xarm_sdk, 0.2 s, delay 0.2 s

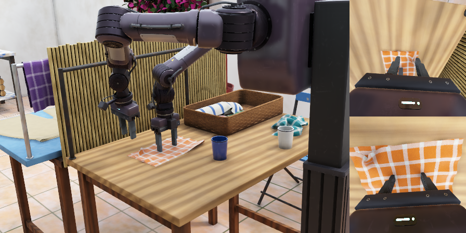R 528 -11 18, 0 0 -100, -7 -100 0, 70. L 564 150 112, 7 -15 -99, 99 -13 9, 42. Camera -448 1068 583, 62 -72 -29, -77 -64 -5
right.set_servo_cartesian([527.6, -11.4, 18.2, 179.7, 0.2, -4.1])
right.set_gripper_position(543)
left.set_servo_cartesian([564.3, 150.1, 112.3, 174.6, 8.0, 81.5])
left.set_gripper_position(322)

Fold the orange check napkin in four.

right.set_servo_cartesian([527.0, -12.2, 16.6, 179.7, 0.2, -4.1])
left.set_servo_cartesian([564.1, 149.7, 112.4, 174.6, 7.9, 81.5])
